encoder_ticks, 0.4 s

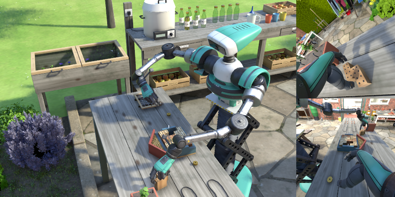R joints 73 84 -80 100 137 -77 -44, 354 -298 146, -50 29 -82, 49 87 1, 73, tips 15 3 124, 24 90 125, 7 92 125, -10 40 66, -21 40 59. L joints 69 23 -55 50 45 -56 20, 716 214 68, 1 0 -100, -100 4 -1, 74, tips 15 -2 124, 24 -91 125, 6 -92 125, -10 -40 66, -21 -39 60. Torso joints 278. Base. Camera 1414 1174 1263, -48 -71 -52, -82 57 -4
2881,3006,1140,3180,3601,1175,1544,73,15,3,124,24,90,125,7,92,125,-10,40,66,-21,40,59,2832,2315,1422,2618,2557,1414,2279,74,15,-2,124,24,-91,125,6,-92,125,-10,-40,66,-21,-39,60,278,0,0,2048

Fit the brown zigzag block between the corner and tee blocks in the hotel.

2881,3007,1139,3181,3601,1175,1542,74,15,2,124,24,91,125,7,92,125,-10,41,66,-21,39,59,2835,2316,1400,2607,2569,1431,2283,73,15,-4,124,24,-90,125,6,-90,125,-10,-40,66,-21,-39,60,279,0,0,2048
